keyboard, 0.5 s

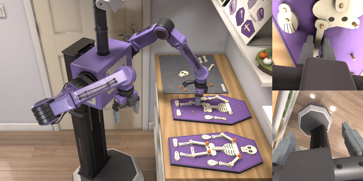R -51 860 997, 0 100 0, -78 0 -63, 94. L 357 1112 1401, 0 100 0, -21 0 -98, 19. Base. Camera 1146, -1 59 81, 100 1 0

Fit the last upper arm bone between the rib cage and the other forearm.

L> a4 r45 w9 q1
